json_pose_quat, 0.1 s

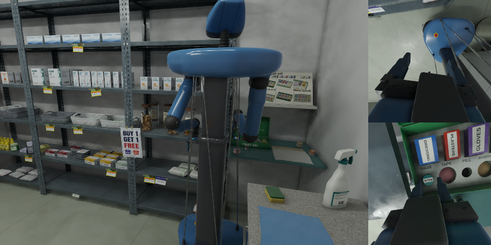R 470 -52 78, 31 4 -95, 13 -99 0, 38. L 130 210 17, 0 0 -100, -17 -98 0, 94. Base. Camera -1279 -303 594, 90 38 -23, 40 -92 2
{"right": {"position": [0.470, -0.052, 0.078], "rotation": [0.009, -0.986, -0.062, -0.156], "gripper": 0.038}, "left": {"position": [0.130, 0.210, 0.017], "rotation": [0.000, 0.996, -0.087, 0.000], "gripper": 0.094}, "base": [0.000, 0.000, 0.000]}

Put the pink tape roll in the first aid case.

{"right": {"position": [0.450, -0.061, 0.088], "rotation": [0.008, -0.987, -0.062, -0.145], "gripper": 0.053}}
